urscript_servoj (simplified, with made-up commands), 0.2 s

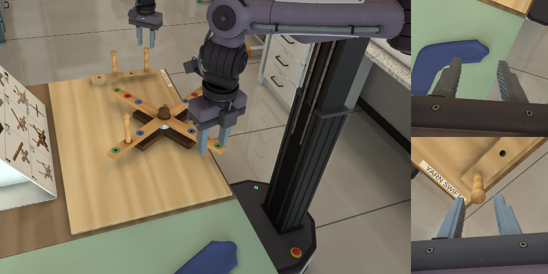R joints 92 77 -120 100 -62 -4 61, 396 -421 964, 0 0 -100, 78 -62 0, 36. L joints 120 60 -125 111 -77 11 61, 443 301 1120, 0 0 -100, -97 -24 0, 44. Torso joints 888. Base. Camera 724 844 1674, -33 -68 -66, -93 36 9
right: servoj([1.6061, 1.3375, -2.0900, 1.7492, -1.0888, -0.0771, 1.0652])
right: rq_move(172)
left: servoj([2.0987, 1.0507, -2.1778, 1.9372, -1.3454, 0.1877, 1.0686])
left: rq_move(153)
set_torso([0.888])
set_base([0.000, 0.000, 0.0000])

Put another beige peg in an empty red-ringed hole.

right: servoj([1.5748, 1.3155, -2.0962, 1.7324, -1.0533, -0.0816, 1.0696])
left: servoj([2.0982, 1.0500, -2.1779, 1.9360, -1.3450, 0.1881, 1.0683])
set_base([0.000, 0.000, 0.0002])
